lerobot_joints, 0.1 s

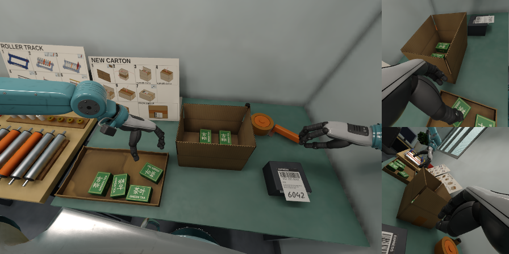R joints 24 44 -2 91 102 -82 -65, 463 -287 208, 13 40 -91, 27 86 42, 6, tips 15 37 124, 21 57 126, 4 58 125. L joints 103 68 -118 127 87 -43 27, 343 198 185, -39 -14 -91, -77 59 25, 73, tips 15 -3 125, 21 -91 125, 4 -91 125. Torso joints 335. Base. Head 12 52. Camera 132 16 624, 60 13 -79, 21 -98 0
{"right_j1.pos": 23.9, "right_j2.pos": 44.0, "right_j3.pos": -1.6, "right_j4.pos": 91.0, "right_j5.pos": 101.8, "right_j6.pos": -82.0, "right_j7.pos": -65.3, "right_grip.pos": 6, "right_thumb_x.pos": 15.4, "right_thumb_y.pos": 36.7, "right_thumb_z.pos": 124.1, "right_index_x.pos": 21.1, "right_index_y.pos": 57.1, "right_index_z.pos": 125.5, "right_middle_x.pos": 4.0, "right_middle_y.pos": 57.6, "right_middle_z.pos": 125.5, "left_j1.pos": 102.8, "left_j2.pos": 68.5, "left_j3.pos": -117.9, "left_j4.pos": 127.4, "left_j5.pos": 86.9, "left_j6.pos": -43.2, "left_j7.pos": 27.3, "left_grip.pos": 76, "left_thumb_x.pos": 14.7, "left_thumb_y.pos": -3.1, "left_thumb_z.pos": 124.5, "left_index_x.pos": 20.8, "left_index_y.pos": -90.5, "left_index_z.pos": 125.3, "left_middle_x.pos": 3.9, "left_middle_y.pos": -90.8, "left_middle_z.pos": 125.2, "t1.pos": 334.8, "forward.pos": 0.0, "left.pos": 0.0, "turn_left.pos": 0.0, "pan.pos": 12.0, "tilt.pos": 52.0}

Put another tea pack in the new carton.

{"right_j1.pos": 23.9, "right_j2.pos": 44.0, "right_j3.pos": -1.6, "right_j4.pos": 91.0, "right_j5.pos": 101.8, "right_j6.pos": -82.0, "right_j7.pos": -65.2, "right_grip.pos": 6, "right_thumb_x.pos": 15.2, "right_thumb_y.pos": 36.1, "right_thumb_z.pos": 123.7, "right_index_x.pos": 21.0, "right_index_y.pos": 57.8, "right_index_z.pos": 124.8, "right_middle_x.pos": 4.0, "right_middle_y.pos": 57.8, "right_middle_z.pos": 125.0, "left_j1.pos": 94.2, "left_j2.pos": 70.8, "left_j3.pos": -121.6, "left_j4.pos": 128.0, "left_j5.pos": 65.8, "left_j6.pos": -35.8, "left_j7.pos": 48.0, "left_grip.pos": 76, "left_thumb_x.pos": 14.8, "left_thumb_y.pos": -3.0, "left_thumb_z.pos": 124.5, "left_index_x.pos": 20.8, "left_index_y.pos": -90.7, "left_index_z.pos": 125.3, "left_middle_x.pos": 3.6, "left_middle_y.pos": -91.2, "left_middle_z.pos": 125.2, "t1.pos": 334.8, "forward.pos": 0.0, "left.pos": 0.0, "turn_left.pos": 0.0, "pan.pos": 11.9, "tilt.pos": 52.0}
